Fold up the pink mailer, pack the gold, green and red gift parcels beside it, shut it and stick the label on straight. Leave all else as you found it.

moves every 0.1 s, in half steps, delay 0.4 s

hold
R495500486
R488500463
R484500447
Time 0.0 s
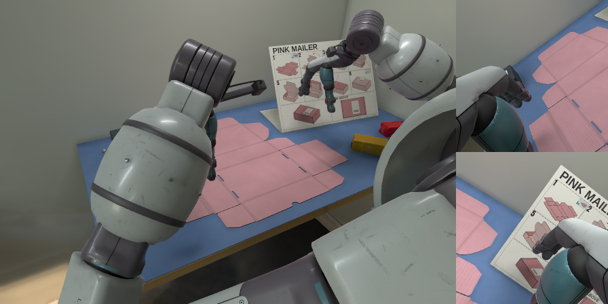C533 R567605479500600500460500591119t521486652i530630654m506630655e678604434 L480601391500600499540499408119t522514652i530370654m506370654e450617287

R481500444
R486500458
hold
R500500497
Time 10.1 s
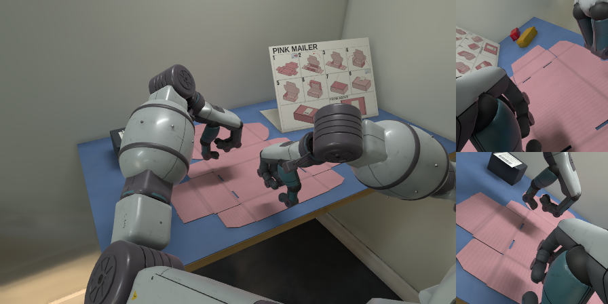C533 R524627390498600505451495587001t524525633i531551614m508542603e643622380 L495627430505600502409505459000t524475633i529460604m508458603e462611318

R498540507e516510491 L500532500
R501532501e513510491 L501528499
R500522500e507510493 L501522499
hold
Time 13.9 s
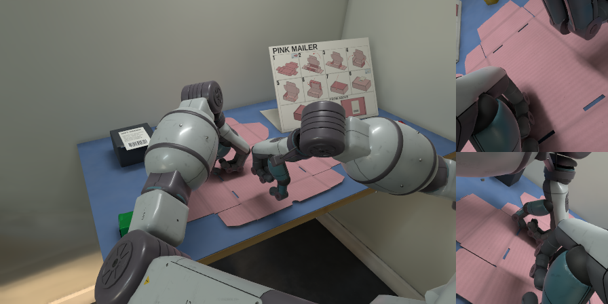C533 R519628399497600505451494587000t524525633i529540604m508542603e641620381 L494645429475596491412474460000t522473630i529460604m509457603e465611322

hold
R497506506
R497508508
R497508508
R497506508
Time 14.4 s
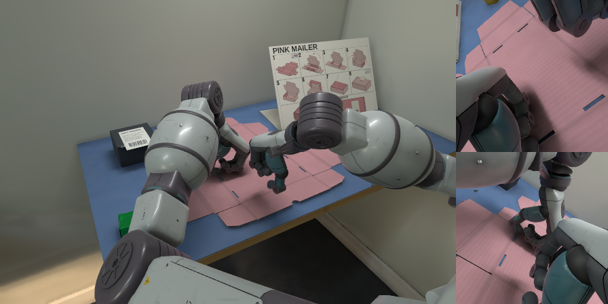C533 R518626401497600505451494587000t524525633i529540604m508542603e639619382 L494645429475596491412474460000t522473630i529460604m509457603e465611322

hold
hold
R498504504
R503508497 L499534499
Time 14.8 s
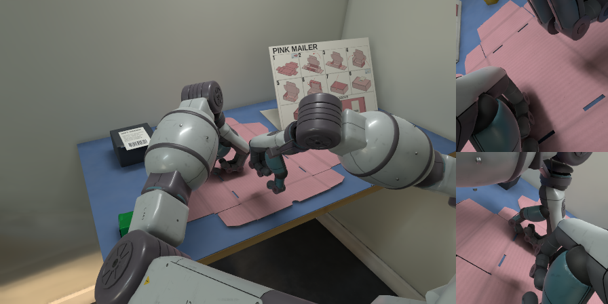C533 R518626401497600505451494587000t524525633i529540604m508542603e639619382 L494645429475596491412474460000t522473630i529460604m509457603e465611322

R514520479500502500500 L499530499
R526532463504506502500e529524484 L499528499
R542542460508508503500e548530478 L499526499
R547546474510510505500e555530474
R542550502507510505500e552524477
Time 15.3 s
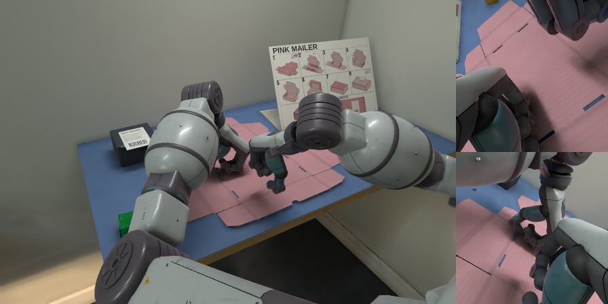C533 R518626401497600505451494587000t524525633i529540604m508542603e640619382 L494645429475596491412474460000t522473630i529460604m509457603e465611322

R530544524507510502500
R517522533508510503500
R506494530514508506500
R500478521524508508500
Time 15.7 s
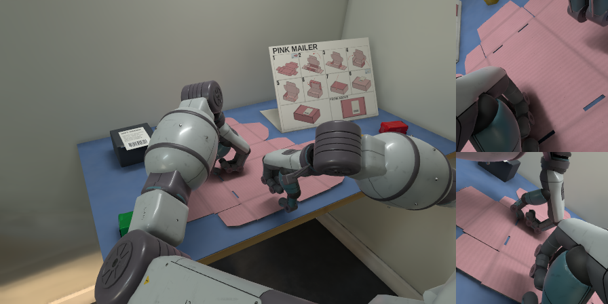C533 R526634394495599511456488589000t524525633i529540604m508542603e648625377 L494645429475596491412474460000t522473630i529460604m509457603e465611322

R493470522532508511500
R483466529536510513500e496494504
R477462540535510512500
R472464547532508509500
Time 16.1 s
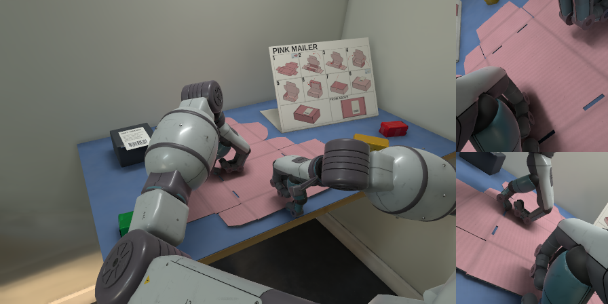C533 R531638399492598518463480591000t524523634i529540604m508542603e655627375 L494645429475596491412474460000t522473630i529460604m509457604e465611322

R471466548526504508500
R470476554515502505500e479484516
R470490557e478482517
R470502554496500498500e478484515
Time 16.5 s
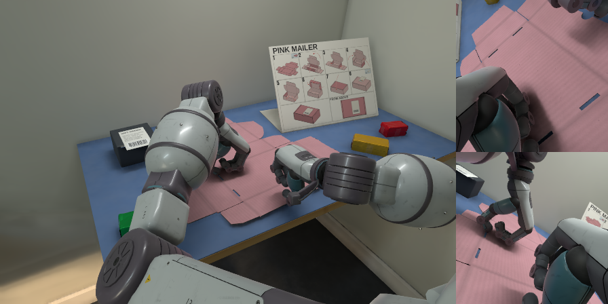C533 R529630405486590542471456585000t524525634i529540604m508542603e655626376 L494645429475596490412473460000t521474630i529460604m509456604e465611322

R474512545490500498500e481490509
R480516537490500498500e484494506
R498512521492498497500e501494504
R536494492490496498500e537492502
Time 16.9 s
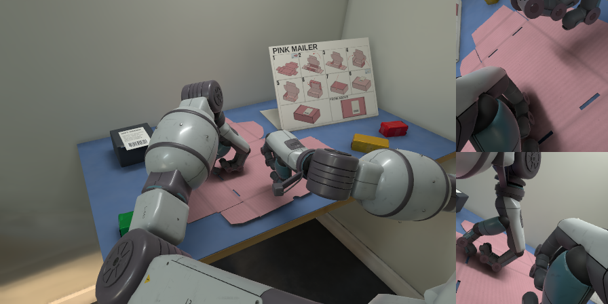C533 R522624417484584552475445580000t524525633i529540604m508542603e649623379 L494645429475596491412473460000t521473630i529460604m509456604e465611322

R564482472486490496500e564488502
R564486472480484493500e569482505
R552492483476480489500
R543496488474476489500
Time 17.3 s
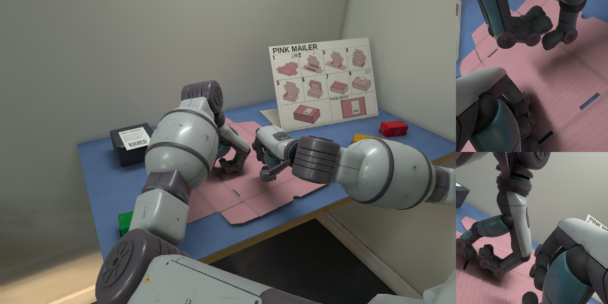C533 R519626423486587547473451583000t524525633i529540604m508542603e647621380 L494645429475596491412473460000t521473630i529460604m509456604e465611322

R534496490475478490500
R520500495
hold
hold
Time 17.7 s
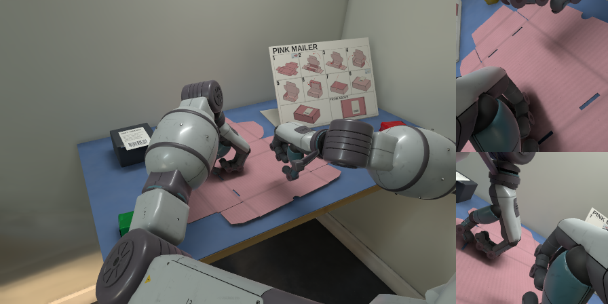C533 R533623416486594532460465585000t524525633i529540604m508542603e663616382 L494645429475596491412473460000t521473630i529460604m509456604e465611322

hold
hold
hold
R499502501
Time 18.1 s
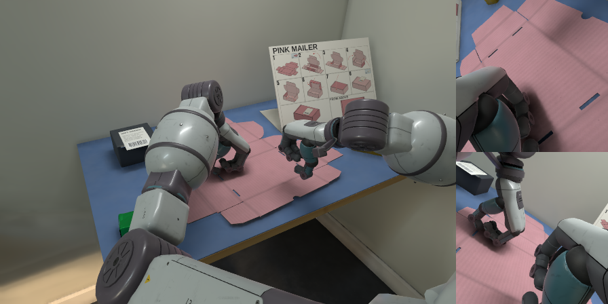C533 R537622415487596523453473584000t524525633i529540604m508542603e666615382 L494645429475596491412473460000t521473630i529460604m509456604e465611322

hold
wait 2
R479524471492496494500 L499534496
R461546439483494491500e455514501 L499538496
R451556423479492489500 L499540496
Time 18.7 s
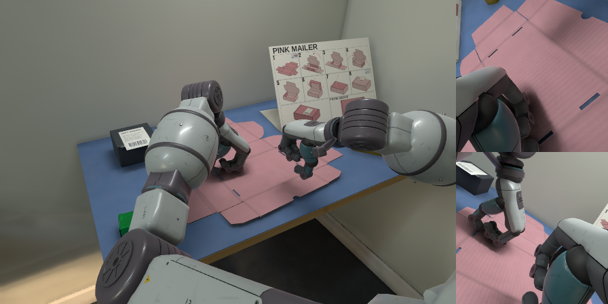C533 R537622414487596523453474584000t524525633i529540604m508542603e666615382 L494645429475596491412473460000t521473630i529460604m509456604e465611322

R454556428481494488500 L499540496496500498500
R463554444482494489500
R472548463488496492500
R485542484
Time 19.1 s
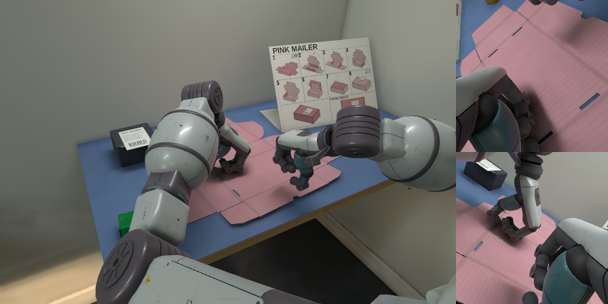C533 R532628405491598516450482584000t524525633i529540604m508542603e662616382 L494645429475596491412474460000t521474630i529460604m509456604e465611322

R494538497
R497526508497500500500e504502499
R492512515
R489508521
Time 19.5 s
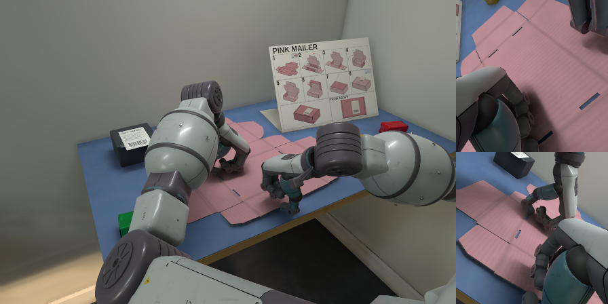C533 R525638393497600505446494584000t524525633i529540604m508542603e652621380 L494645429475596491412474460000t521474630i529460604m509456604e465611322

R491508519
R491508519
R491508519
hold
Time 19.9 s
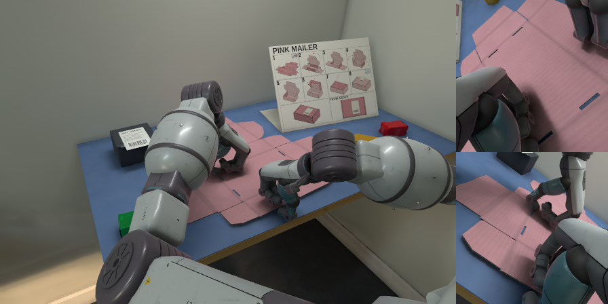C533 R524641394497600504446495584000t524525633i529540604m508542603e651622379 L494645429475596491412474460000t521474630i529460604m509456604e465611322

hold
hold
R494502517
R493494520
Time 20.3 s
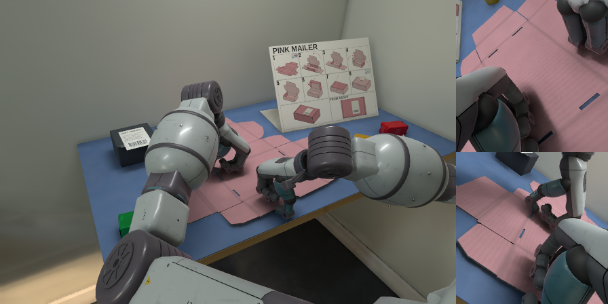C533 R523641396497600504446495584000t524523634i529540604m508542603e650622380 L494645429475596491412474459000t521474630i529460604m509456604e465611322

R493486520
R494482517
R492482518
R492482518
R491478519
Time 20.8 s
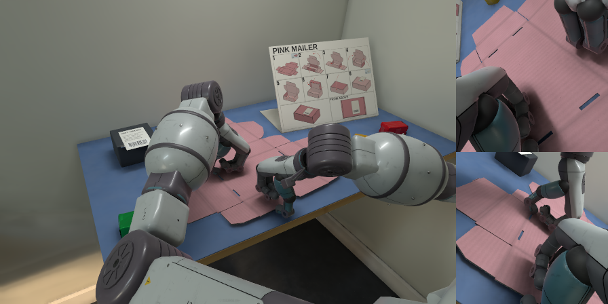C533 R523640397497600504446495584000t525521635i529540604m508542603e650622380 L494645429475596491412474459000t521474630i529460604m509456604e465611322

R488476522e488480514
R486474526
R484470530
R481472533
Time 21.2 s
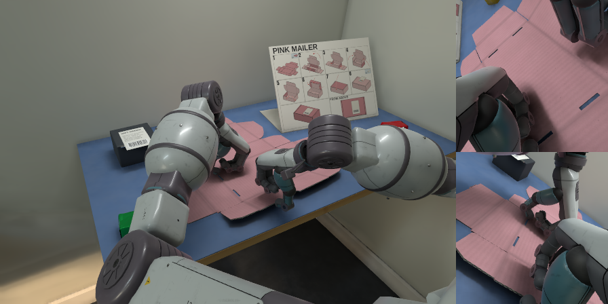C533 R522635398497600505446495584000t525521635i529540604m508542603e649620381 L494645429475596491412474459000t521474630i529460604m509456604e465611322

R481476533
R487486525
hold
hold
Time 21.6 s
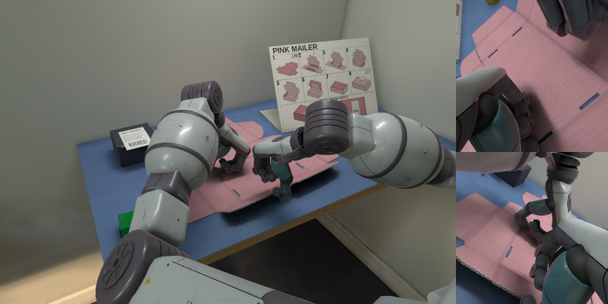C533 R520628401497600504446495584000t524522635i529540604m508542603e645615385 L494645429475596491412474459000t521474630i529460604m509456604e465611322

hold
R511514488501502501500 L499534496
R526528469504504502500 L499528496
R539536462506506503500e542526481 L499526496
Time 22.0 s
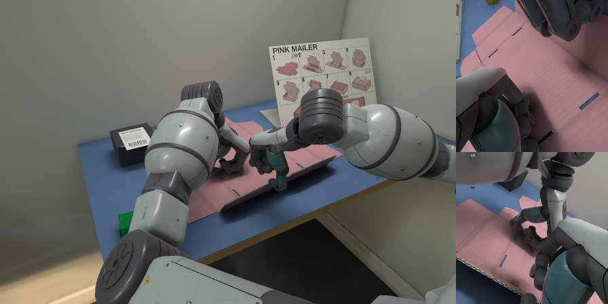C533 R519626404497600504446495584000t525523634i529540604m508542603e643614385 L494645429475596491412474459000t521474630i529460604m509456604e465611322

R547538468510510505500e553524479
R544548492508510503500
R533550519506510503500
R520530534507510505500 Lm499503497
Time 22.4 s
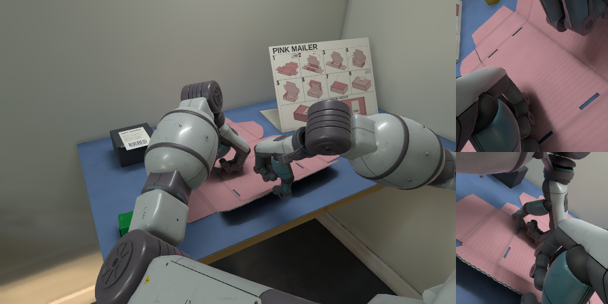C533 R522630399496600507448492585000t524524634i529540604m508542603e646617384 L494645429475596491412474460000t521474630i529460604m509456604e465611322

R510504532513510505500 Lm498504496
R500480524521508508500 Lm497505494
R495472515529508511500e507500499 Lm497504496
R489466521535508514500e503500500 Lm499501499
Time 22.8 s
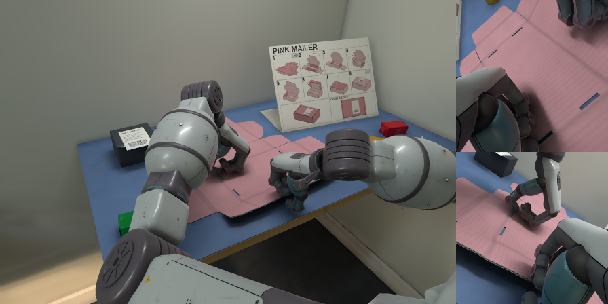C533 R531638399493599513455486588000t524525633i529540604m508542603e657622379 L494645429475596490412474460000t521474630i529460604m509456604e465611322

R483464532535508514500e496500501 Lm502498502
R475462538532506514500e487498504 Lm502497503
R471464542528506510500e481496506 Lm502496504
R466474552517504506500e475490512 Lm502494506
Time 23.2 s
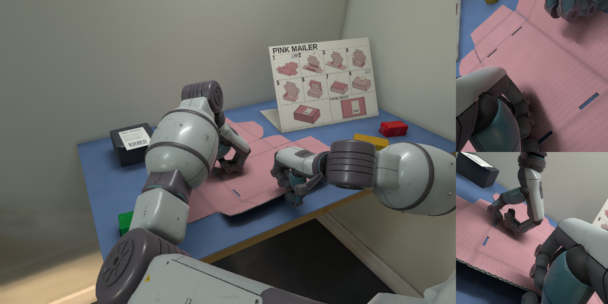C533 R531633404487595530462467587000t524525633i529540604m508542603e659623378 L494645429475596490412473460000t521473630i529460604m505461599e465611322

R463486558e472486514 Lm502494506
R465500556497500500500e472488514 Lm501494506
R471510551493500498500e473488511 Lm500497504
R474516543492500497500 Lm498499502
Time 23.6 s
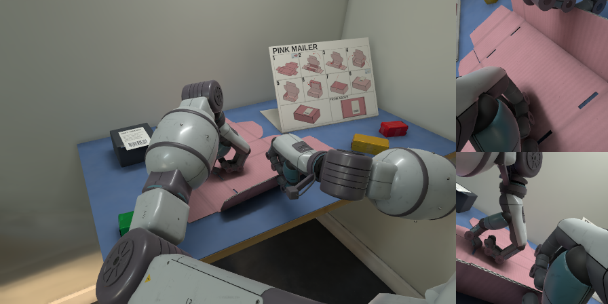C533 R526624412481584550470446579000t523524634i529540604m508542603e657622379 L494645429475596490412473460000t521473630i529460604m508459601e466611322

R486516532492500497500
R522502504489498497500
R558486480487494495500e558484504
R568484476482486492500
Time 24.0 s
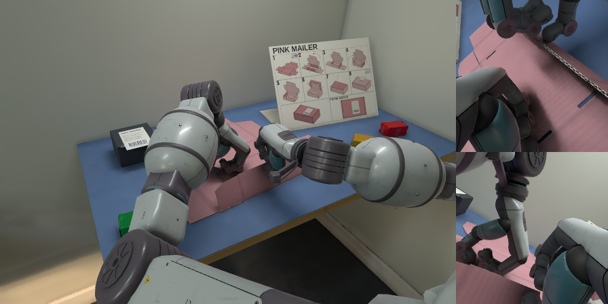C533 R519624423482585549469448580000t524524634i529540604m508542603e651619382 L494645429476597491412474460000t521473630i529460604m510455605e465611322

R559492484476480489500
R549496491474476486500
R541498492475476487500
R526498496482484492500
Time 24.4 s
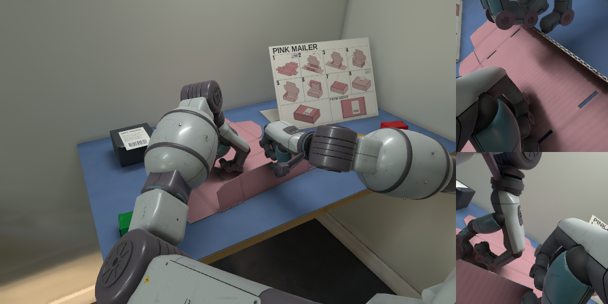C533 R526623421483589541465455582000t524525633i529540604m508542603e655617382 L494645429476597491412474460000t521473630i529460604m508455606e465611322

hold
R499502501
hold
hold
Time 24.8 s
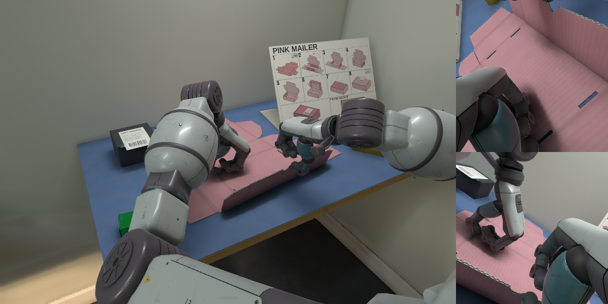C533 R536622418486596523448473581000t524525633i529540604m508542603e669610384 L494645429475596490412474460000t521473630i529460604m508455606e465611322

R511510488512504508500e522514485 L499528496
R519518480526508517500e540534467 L499530496
R512526492532506520500e539544459
R492524515533502519500e522540464
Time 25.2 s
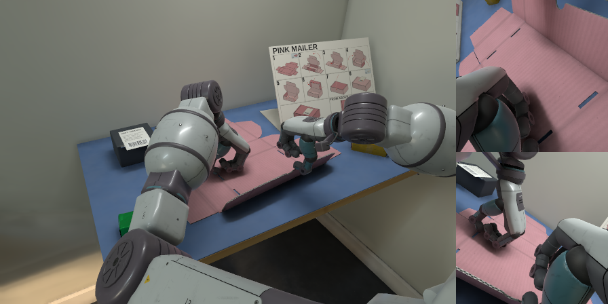C533 R536622418486597522448474581000t524525633i529540604m508542603e670609384 L494645429476596490412474460000t521473630i529460604m508455606e465611322

R474508537526500514500e499524482
R465494551517500509500e482508501
R460496560506500503500e465494515
R457510563493500495500e455486525
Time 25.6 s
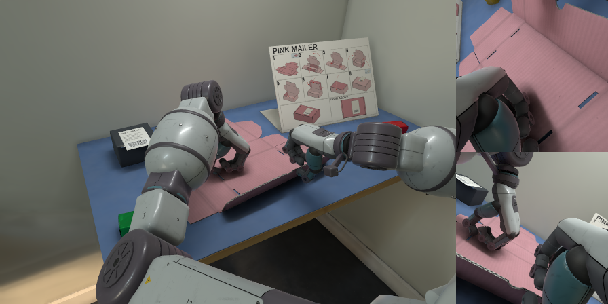C533 R538625417475587542456451575000t524525633i529540604m508542603e676617378 L494645429475596491412474460000t521473630i529460604m508455606e465611322

R459526562483500491500e452482527
R463540555479500489500e452482525
R474544543479500489500e459486518
R483536526482500492500e471488513
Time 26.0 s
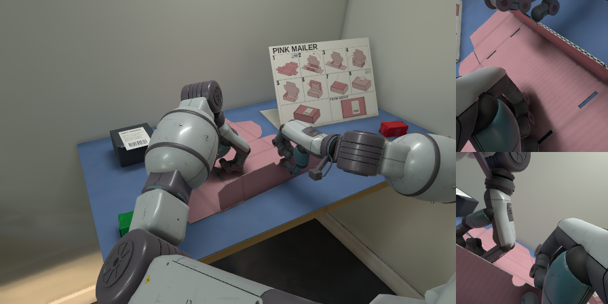C533 R531624427473584547457446572000t524524634i529540604m508542603e672617379 L494645429475596491412474460000t521473630i529460604m508455606e465611322

R499508501496500498500
R514478477508502503500
R529470458510502505500
R539472448e544500489
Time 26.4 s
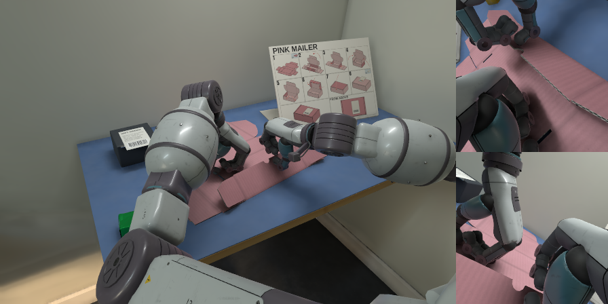C533 R525630436480592534453460579000t522526632i529540604m508542603e663613384 L494645429475596491412474460000t521474630i529460604m508455606e466611322

R543482455494496497500
R543488467486494491500
R544492477479492486500
R541494482475490485500
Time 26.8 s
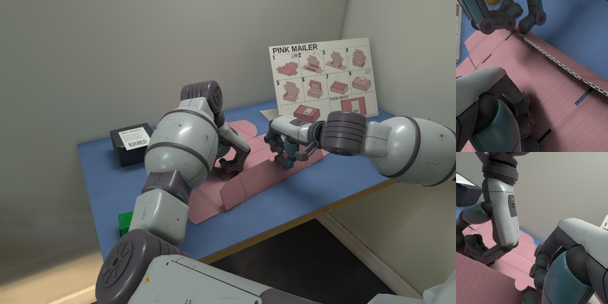C533 R530624428478590537454457578000t524525633i529540604m508542603e668613383 L494645429475597491412474460000t521473630i529460604m508455606e465611322

R525496488
R510502496493498495500
R500504500
hold
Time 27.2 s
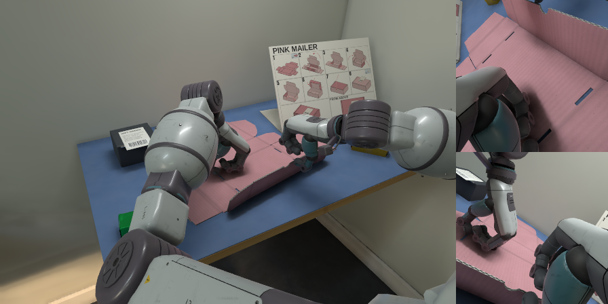C533 R539622423483595527448468579000t524525633i529540604m508542603e674609383 L494645429476597491412474460000t521473630i529460604m508455606e465611322

hold
hold
R538508509490490492500e538472500 L499532496
R576512515481480482500e574450498 L499534496
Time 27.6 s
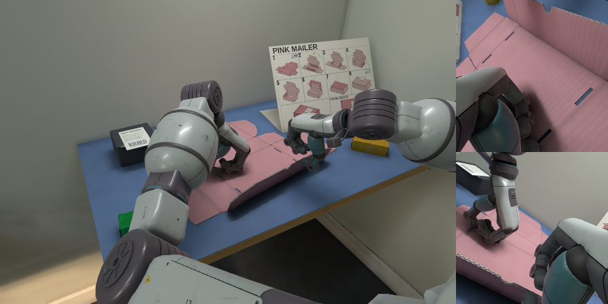C533 R541621421485596522445474580000t524525633i529540604m508542603e676606384 L494645429476597491412474460000t521473630i529460604m508455606e465611322

R597512517477476480500e582444493
R596514516476476479500e574450489
R593514516476476479500e564452488
R588516517477476480500e556458487 Lm500504494
R579528515478480482500e545472487 Lm500505493
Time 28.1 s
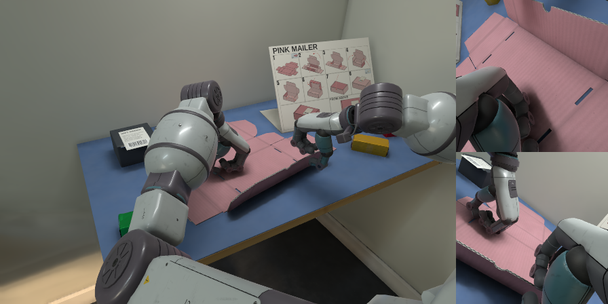C533 R549622422490598515439482577000t524525633i529540604m508542603e684601384 L494645429476597491412474460000t521473630i529460604m508455606e465611322

R565542512481484485500e530486489 Lm500505493
R534564507489490491500e518506487 Lm500504495
R511578509 Lm500501499
R494556535499490499500 Lm500498503
